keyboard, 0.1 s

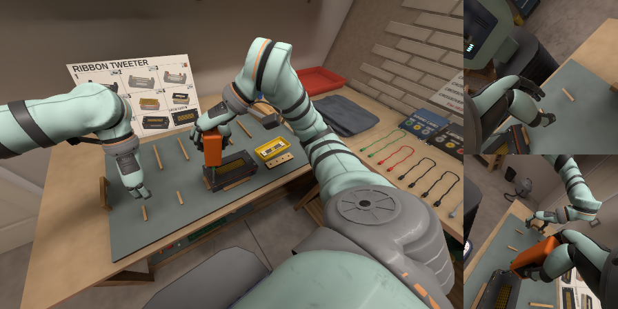R -30 279 255, -2 100 2, -99 -1 -15, 36, tips 15 12 104, 18 61 105, 2 61 106. L -212 378 197, -13 97 21, -50 -24 83, 37, tips 13 -15 104, 18 -64 105, 3 -65 106. Base. Camera 516, 5 77 64, 100 -7 0

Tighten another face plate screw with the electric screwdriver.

R> a1 r8 s2 x15
